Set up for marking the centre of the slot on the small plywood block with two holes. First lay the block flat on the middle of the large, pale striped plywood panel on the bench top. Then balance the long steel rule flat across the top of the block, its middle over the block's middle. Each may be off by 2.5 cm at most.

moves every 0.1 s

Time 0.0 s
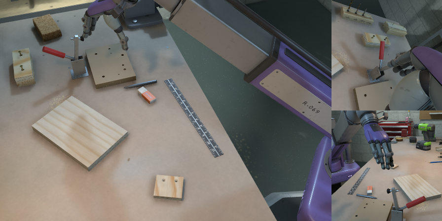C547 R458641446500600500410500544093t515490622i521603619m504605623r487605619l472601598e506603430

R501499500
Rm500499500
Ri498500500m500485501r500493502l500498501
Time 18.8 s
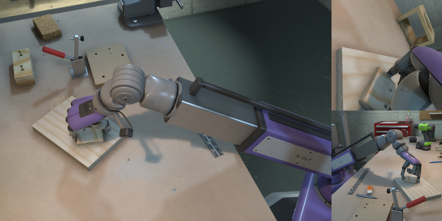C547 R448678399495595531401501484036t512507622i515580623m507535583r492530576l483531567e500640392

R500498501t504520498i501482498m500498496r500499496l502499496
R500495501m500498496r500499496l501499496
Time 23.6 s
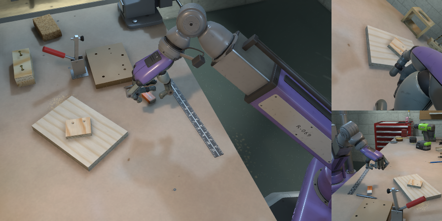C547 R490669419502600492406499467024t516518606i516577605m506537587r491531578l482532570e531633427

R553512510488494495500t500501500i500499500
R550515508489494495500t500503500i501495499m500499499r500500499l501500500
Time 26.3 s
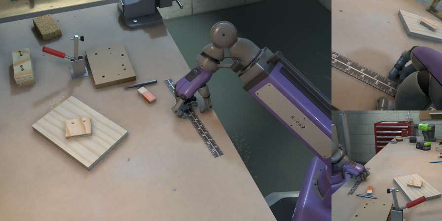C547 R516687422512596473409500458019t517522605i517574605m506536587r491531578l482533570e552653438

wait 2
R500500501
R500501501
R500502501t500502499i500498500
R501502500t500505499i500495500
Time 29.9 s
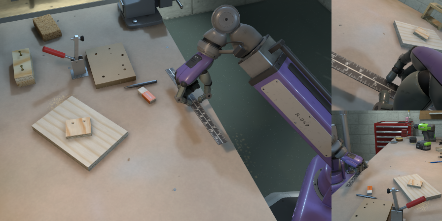C547 R516676422512596473409500458002t518531604i518564605m507532570r492528565l483531557e551643439

R497495500500502500500
R492490500500503500500
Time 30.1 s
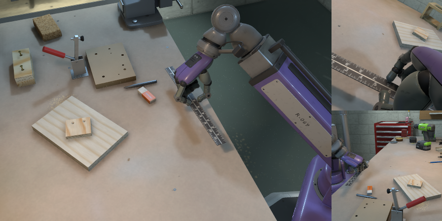C547 R515675422512596473408500460002t518531604i518564605m507532570r492528565l483531557e551643439

R485487499500505500500
R479488499500507500500
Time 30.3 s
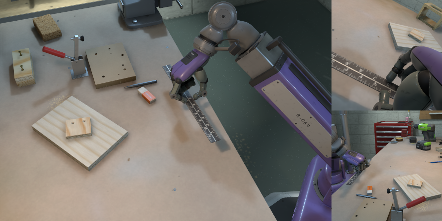C547 R511672421511596473407500463002t518531604i518564605m507532570r492528565l483531557e549640439

R472490498500510500500
R466491497500512500500
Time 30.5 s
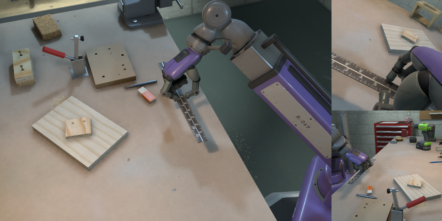C547 R505671421509596472405501470002t518531604i518564605m507532570r492528565l483531557e545638437

R461493496500514501500
R456494495500516501500
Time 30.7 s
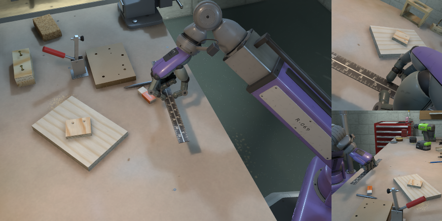C547 R497669420507596471402501479002t518531604i518564605m507532570r492528565l483531557e540637435

R452496493500517501500
R449497491500518501500
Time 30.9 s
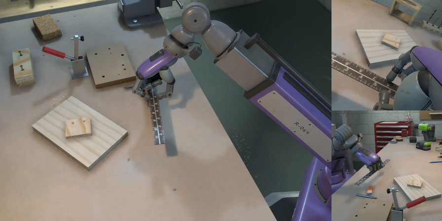C547 R487669419503596471400501491002t518531604i518564605m507532570r492528565l483531557e534636432

R449499489500518501500
R449500488500518501500
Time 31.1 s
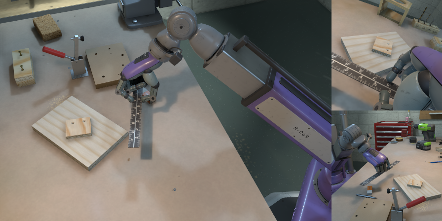C547 R476669416500595470400501503002t518531604i518564605m507532570r492528565l483531557e526635428

R449502487501518501500
R451503486501518501500
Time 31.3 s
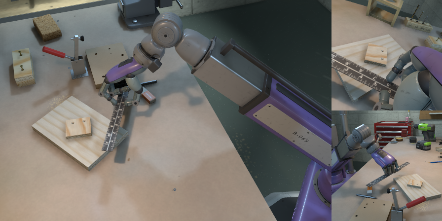C547 R466669414497596471401501515002t518531604i518564605m507532570r492528565l483531557e519635423

R453504485500517501500
R457506485500516501500
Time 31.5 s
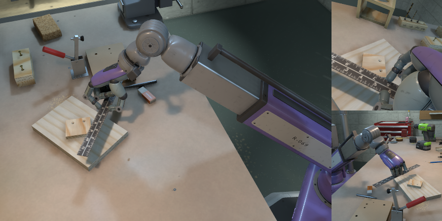C547 R456671411494596471403501526002t518531604i518564605m507532570r492528565l483531557e511635418

R462507486500514501500
R468508488501512501500
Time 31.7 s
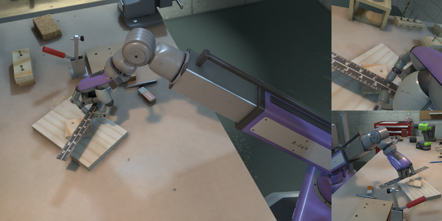C547 R449672408491596472406501535002t518531604i518564605m507532570r492528565l483531557e504636413

R474510490501510501500
R481511491500508501500
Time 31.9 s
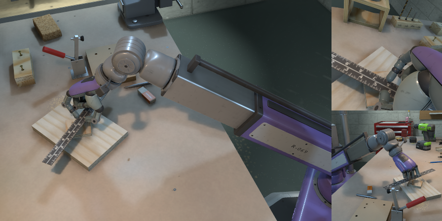C547 R444674406489596473409501541002t518531604i518564605m507532570r492528565l483531557e499638409

R488512494500505501500
R494510497500503501500
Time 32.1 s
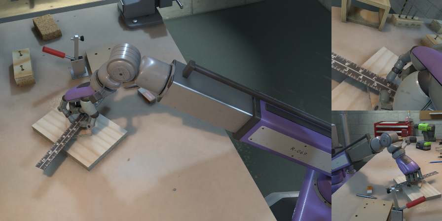C547 R441677404488596474410501543002t518531604i518564605m507532570r492528565l483531557e497640407

R497508499
R500506500
